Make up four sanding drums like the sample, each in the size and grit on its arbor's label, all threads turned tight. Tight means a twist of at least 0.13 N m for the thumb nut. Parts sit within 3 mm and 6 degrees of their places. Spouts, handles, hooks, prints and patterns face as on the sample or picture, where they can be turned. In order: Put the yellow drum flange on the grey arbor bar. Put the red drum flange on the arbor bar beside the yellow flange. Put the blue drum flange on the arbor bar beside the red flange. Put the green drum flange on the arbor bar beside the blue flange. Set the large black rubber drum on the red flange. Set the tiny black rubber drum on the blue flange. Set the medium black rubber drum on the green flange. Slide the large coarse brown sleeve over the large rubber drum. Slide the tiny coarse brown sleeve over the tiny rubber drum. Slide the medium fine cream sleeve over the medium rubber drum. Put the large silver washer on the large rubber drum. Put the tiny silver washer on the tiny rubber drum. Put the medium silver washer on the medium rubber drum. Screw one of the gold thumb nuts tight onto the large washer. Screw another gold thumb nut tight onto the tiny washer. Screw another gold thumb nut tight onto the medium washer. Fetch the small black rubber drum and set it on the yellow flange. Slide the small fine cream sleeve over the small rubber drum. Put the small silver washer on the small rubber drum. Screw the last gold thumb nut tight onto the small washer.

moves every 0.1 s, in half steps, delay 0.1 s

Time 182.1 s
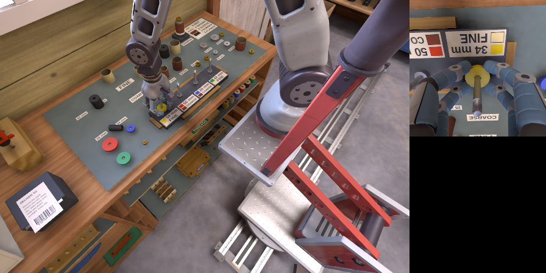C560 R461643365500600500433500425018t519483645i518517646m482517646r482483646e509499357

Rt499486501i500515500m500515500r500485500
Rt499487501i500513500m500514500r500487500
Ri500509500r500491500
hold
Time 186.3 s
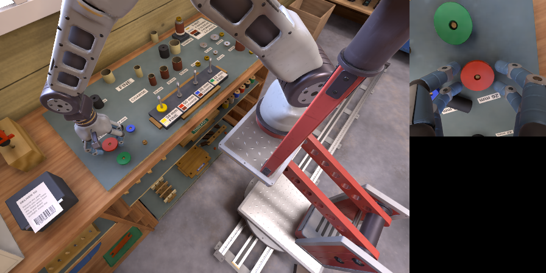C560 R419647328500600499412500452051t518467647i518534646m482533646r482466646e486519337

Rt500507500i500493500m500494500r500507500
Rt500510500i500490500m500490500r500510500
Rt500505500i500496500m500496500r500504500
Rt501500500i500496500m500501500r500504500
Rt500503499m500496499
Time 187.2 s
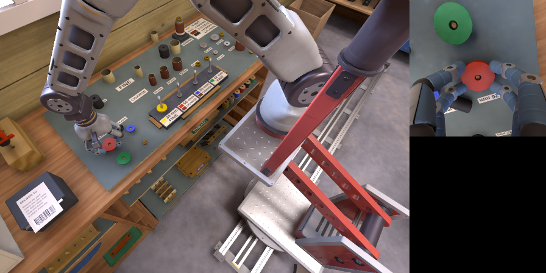C560 R419647328500600499412500452033t519476646i518524646m482526646r482475646e486519337

R500478500
R500468500
R505458506
R516454515
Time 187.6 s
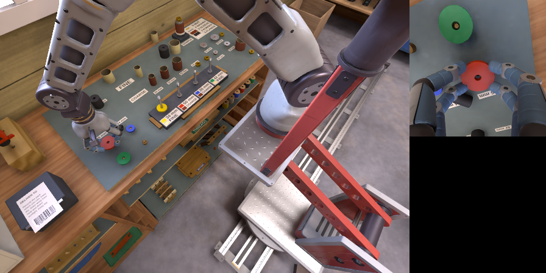C560 R419643328500600499412500452031t519477646i518524646m482525646r482476646e488517338

R533454532502496499500
R553456550500490497500
R566460565499488498500
R571466568500488500500
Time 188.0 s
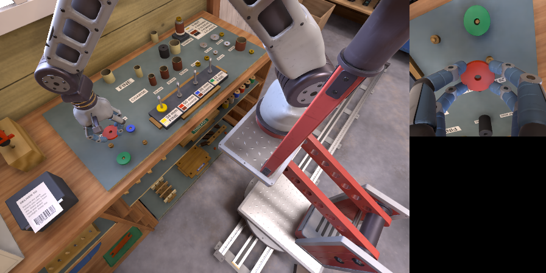C560 R426634334501600500414500449031t519477646i518524646m482525646r482476646e496508341

R571470568500488500500
R572472570502486499500
R571472571502488499500
R571472568502488499500
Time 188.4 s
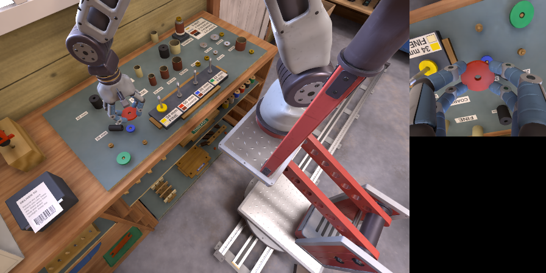C560 R441627349500600499419500441031t519477646i518524646m482525646r482476646e509499349

R572474570500488500500
R572474570500488500500
R572476570502488499500
R572480570502486499500
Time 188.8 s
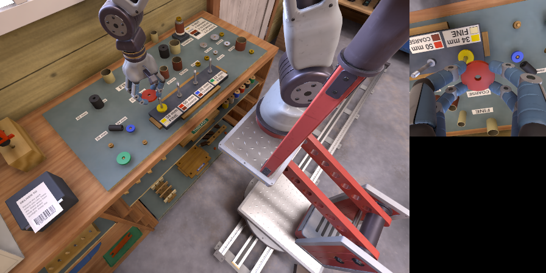C560 R457621363500600499425499434031t519477646i518524646m482525646r482476646e523491355

R570488567502488499500
R563498562502490499500
R550512549502490499500
R536524533502492499500
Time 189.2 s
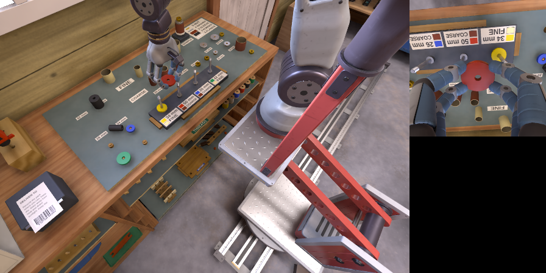C560 R471619377500600499431499428031t519477646i518524646m482525646r482476646e534487359

R520526517
R508518506500498500500
R501510502
hold
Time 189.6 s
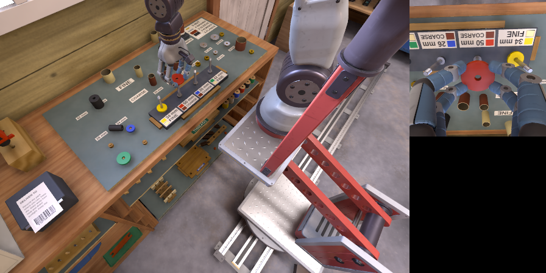C560 R477623382500600499434500425031t519477646i518524646m482525646r482476646e533488361

hold
hold
R500502500
R500506500
R500508500
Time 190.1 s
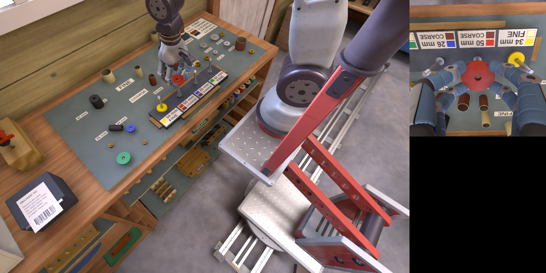C560 R477624382500600499434500425031t519477646i518524646m482525646r482476646e532488361

R500508500
R500508500
R500508500
R500508500
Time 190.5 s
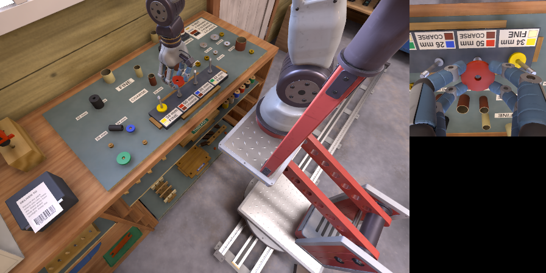C560 R477626382500600499434500425031t519477646i518524646m482525646r482476646e531489362

R500508500
R500506500
hold
hold
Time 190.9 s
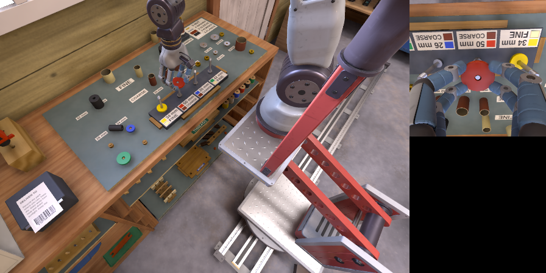C560 R477627382500600499434500425031t519477646i518524646m482525646r482476646e530489362

hold
R500512500
R500528500
R500544500
R500550500t499511497i501482494m501481494r501519494
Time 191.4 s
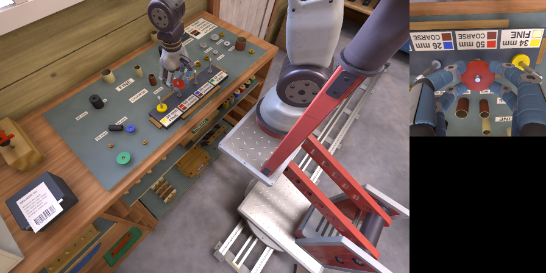C560 R477630382500600499434500425031t519477646i518524646m482525646r482476646e527490363

R500548500i501482494m501482494r501519494
R500540500i501482494m501482494r501519494
R500528500i501482494m501482494r501519494
R500518500i501482494m501482494r501519494
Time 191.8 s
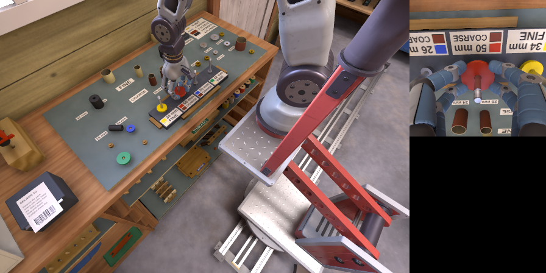C560 R477640382500600499434500425031t519477646i518524646m482525646r482476646e519495366

R500510500i501482494m501482494r501519494
Ri501482494m501482494r501519494
Ri501482494m501482494r501519494
R500502500i501482494m501482495r501519494
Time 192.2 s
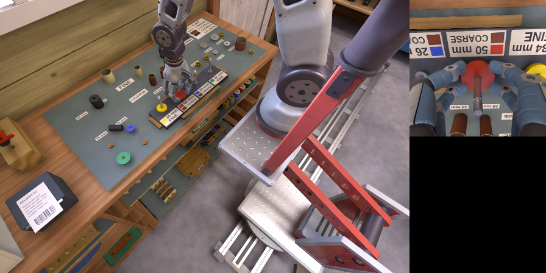C560 R477643382500600499434500425031t519477646i518524646m482525646r482476646e517496367

Ri501482494m501482495r501519494
Ri501482494m501482494r501519494
Rt499509498i501486496m501486496r501514496
Rt500503499i500495499m500495499r500505499
Rt500499500i500501500m500501500r500499500
hold
Ri500501500
Rt500499500m500501500r500499500
Rt500497500i500502500m500502500r500497500
Rt500493500i500506500m500506500r500494500
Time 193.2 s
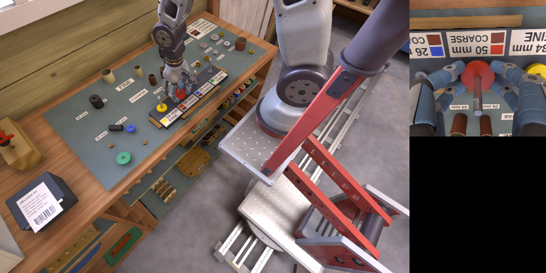C560 R477643382500600499434500425036t519474646i518526646m482528646r482473646e517496367

Rt499492500i500507500m500507500r500493500
Rt499496500i500505500m500504500r500496500
R500498500m500501500
R500486500
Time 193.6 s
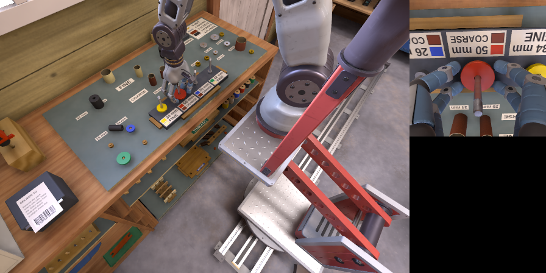C560 R477643382500600499434500425049t518467646i518532646m482533646r482467646e517496367

R500468500500504500500
R499446498500518500500
R495430497500536500500
R488416489500556500500
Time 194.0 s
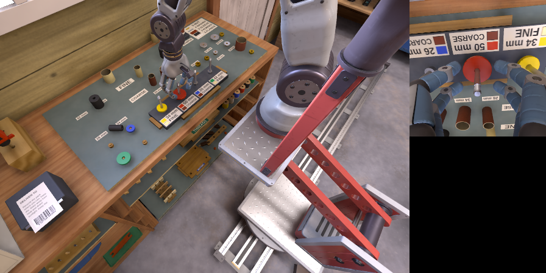C560 R476635382500600499427500431049t518467646i518533646m482533646r482467646e522493365

R479412481499570498500
R463422466499576498500
R449444452499576498500
R437478441500576500500
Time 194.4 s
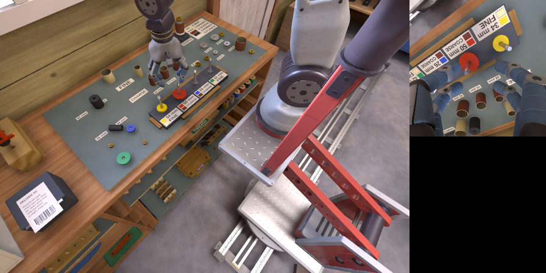C560 R470618376500600499403500475049t518467646i518533646m482533646r482467646e533488359

R431508435500576500500
R431530435500578500500
R434540438498578501500
R434548441498576501500
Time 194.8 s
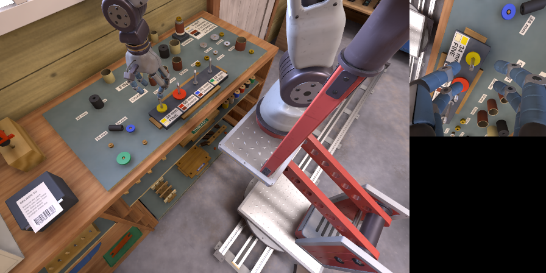C560 R456620363501600500405501531049t518467646i518533646m482533646r482467646e525490355

R437548441498576501500
R442548444500570500500
R450544453500562500500
R462536464498550501500
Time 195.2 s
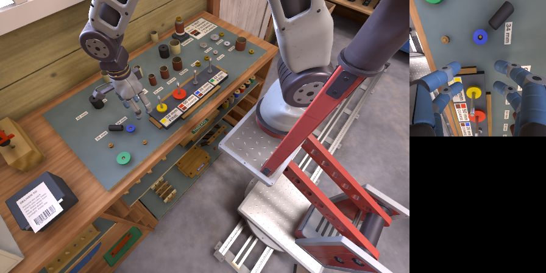C560 R443630351501600500433501574049t518467646i518533646m482533646r482467646e510498350

R474528475500538503500
R486520486500522503500
R494512492
hold
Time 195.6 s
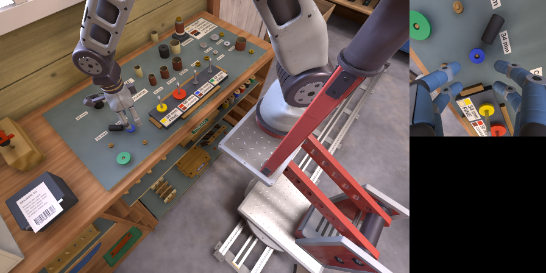C560 R438635347500600500452500588049t518467646i518533646m482533646r482467646e502503348

R500502500500500500500
hold
R500500500
R500502500t500501500i500499500r500501500
R500512500t500505500i500496500m500496500r500504500
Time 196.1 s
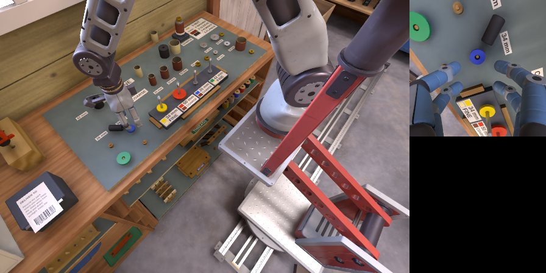C560 R438636346500600500452500588049t518467646i518533646m482533646r482467646e502504347

R500524500
R500534500t500504500i500496500r500504500
R500540500t500501500i500499500m500499500r500501500
R500538500t500505499i500493499m500494499r500507499
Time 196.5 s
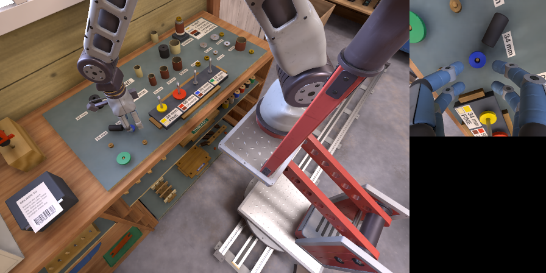C560 R438641346500600500452500588041t518472646i518529646m482529646r482471646e499506347

R500530500t500501500i500499500m500500501r500501500
R500520500t500501500i500499500m500499500r500501500
R500512500t500498501i500501501m500500501r500499501
hold
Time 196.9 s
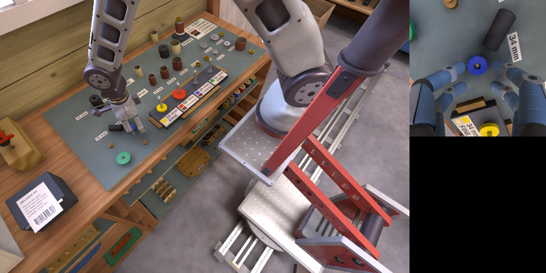C560 R438647347500600500452500588036t518474646i518526646m482528646r482473646e495509347

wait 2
Rt500502500i500498500m500498500r500502500
Rt500506500i500495500m500495500r500505500
Rt500509500i500492500m500492500r500509500
Rt500511500i500489500m500489500r500511500
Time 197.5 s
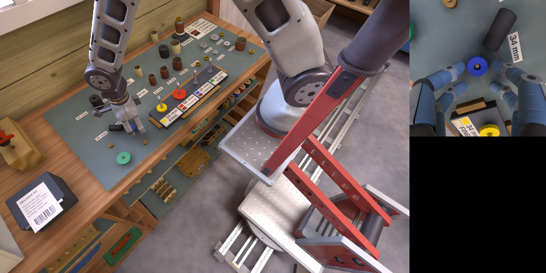C560 R438647346500600500452500588034t518475647i518525647m482525647r482475647e495509347

Rt500506500i500495500m500493500r500505500
Rt500500499i500500499m500495500r500506500
Rt500505498i500493498m500497499r500503499
Rt500511496i500485495m500490496r500511496
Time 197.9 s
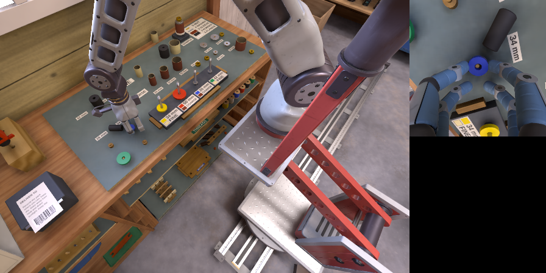C560 R438647346500600500452500588026t518480648i518522648m482516647r482483647e495509347

Rt500516495i500478493m500484493r500516493
Rt500517493i500476490m500483492r500517492
Ri500476491m500489495r500511495
R500492500t500516494m500491496r500509496
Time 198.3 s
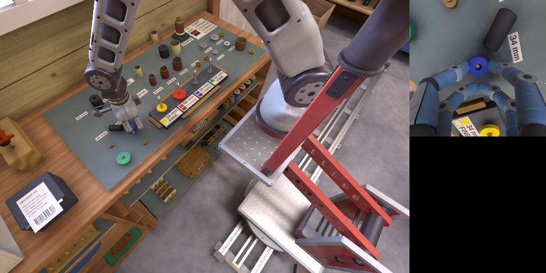C560 R438647346500600500452500588024t518482647i518521647m482506643r482494643e495509347

R500482500
R500472500
R501462502500498500500
R504448505500492500500
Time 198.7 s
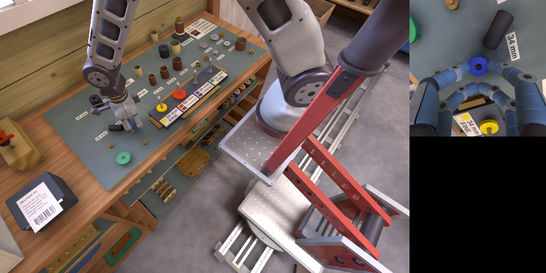C560 R438644346500600500452500588024t518482647i518521647m482506643r482494643e497508347

R508438509499484498500
R522430526499462498500
R538430544500442500500
R552440558500432500500
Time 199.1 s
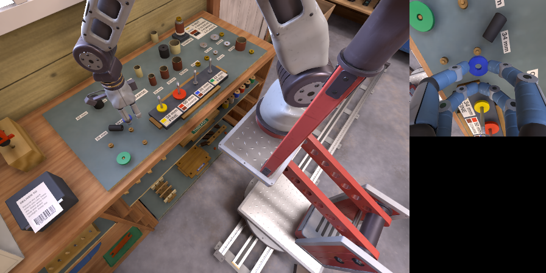C560 R440632349501600499440501580024t518482647i518521647m482506643r482494643e506501349

R560458567502430499500
R565472573502430499500
R568482576500430500500
R568488576500430500500
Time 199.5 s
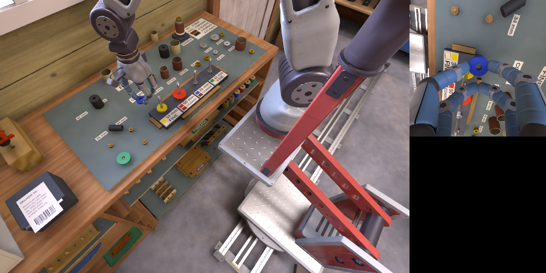C560 R453622363500600500409501541024t518482647i518521647m482506643r482494643e519493354

R569492578500430500500
R569494578502430499500
R569494578502430499500
R568496576502430499500
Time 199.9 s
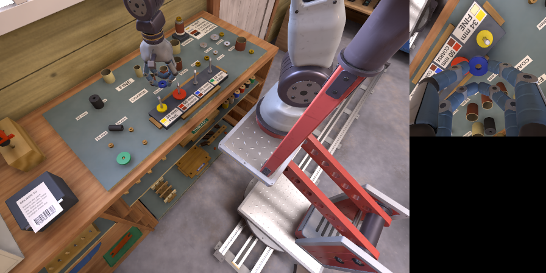C560 R467620379500600499400500491024t518482647i518521647m482506643r482494643e530489360

R568500576502430499500
R562504570502436499500
R555508561500442500500
R542516546500454500500
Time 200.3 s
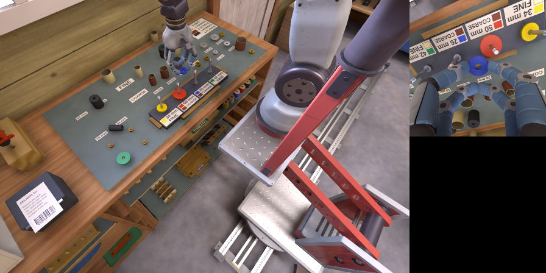C560 R481619395500600499416500445024t518482647i518521647m482506643r482494643e537487365

R529520533503466500500
R516518518502482499500
R506512508502492499500
hold
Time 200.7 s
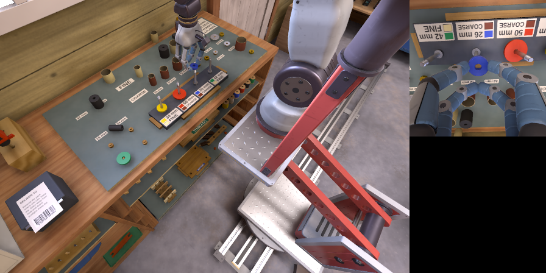C560 R488623402500600499433499426024t518482647i518521647m482506643r482494643e538488369

hold
hold
R500502500
R501506502
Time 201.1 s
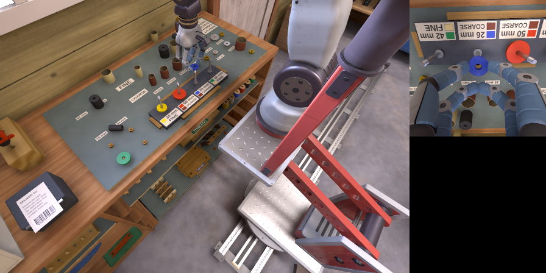C560 R488624402501600499434500425024t518482647i518521647m482506643r482494643e537488369

R501508502
R500508500
R500508500
R500510500
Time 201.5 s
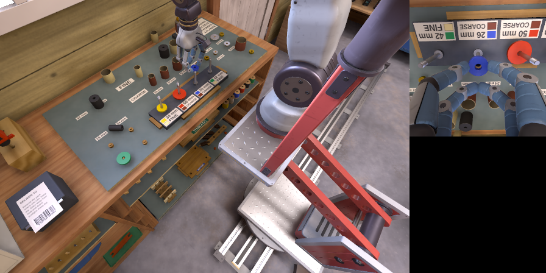C560 R489625403501600500434500425024t518482647i518521647m482506643r482494643e536488370

R500510500
R500508500
R500506500
hold
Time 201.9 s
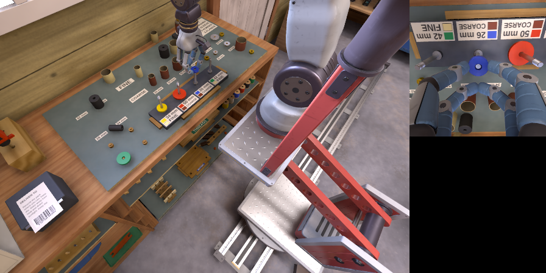C560 R489627403501600499434500425024t518482647i518521647m482506643r482494643e535489371

hold
hold
R500514500
R500528500
R502542499
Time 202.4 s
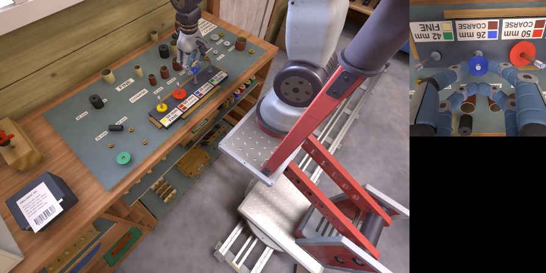C560 R488629403501600500434500425024t518482647i518521647m482506643r482494643e534489371

R502548499
R500550500
R500542500
R500528500
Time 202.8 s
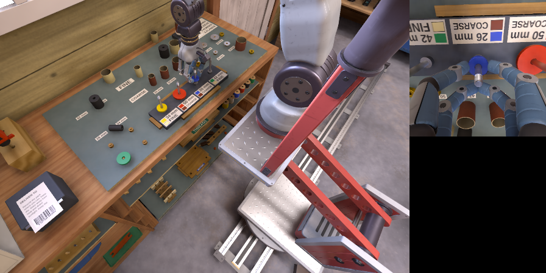C560 R489639403501600499434500425024t518482647i518521647m482506643r482494643e527493376

R500518500
R500510500
R500506500
hold
